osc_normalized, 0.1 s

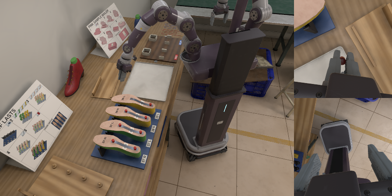R 321 -135 1110, 0 0 -100, 0 -100 0, 94. L 50 659 1002, -14 35 -93, 91 41 2, 13. Base. Camera -981 711 1946, 65 -13 -75, -25 -97 -4

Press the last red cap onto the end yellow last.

[0.000, 0.000, 0.000, 0.000, 0.000, 0.000, -1.00, -0.165, -0.029, 0.043, -0.003, 0.000, 0.074, 1.00, 0.000, 0.000, 0.000]
